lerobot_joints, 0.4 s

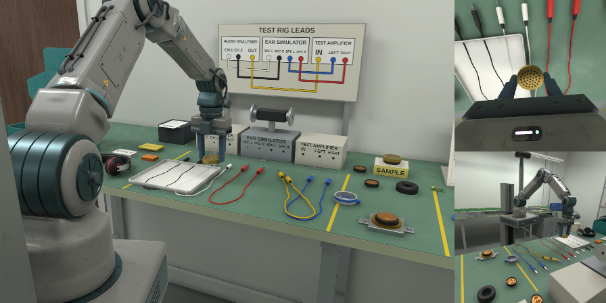R joints 5 47 -15 80 13 54 -3, 648 -150 80, 0 0 -100, -34 -94 0, 55. Torso joints 543. Camera -397 -279 430, 95 8 -30, 8 -100 1
{"j1.pos": 4.8, "j2.pos": 47.1, "j3.pos": -15.2, "j4.pos": 79.9, "j5.pos": 13.5, "j6.pos": 54.4, "j7.pos": -3.1, "grip.pos": 50, "t1.pos": 543.5}

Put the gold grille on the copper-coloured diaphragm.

{"j1.pos": 13.9, "j2.pos": 44.8, "j3.pos": -15.1, "j4.pos": 84.1, "j5.pos": 13.0, "j6.pos": 52.7, "j7.pos": -12.6, "grip.pos": 47, "t1.pos": 543.5}
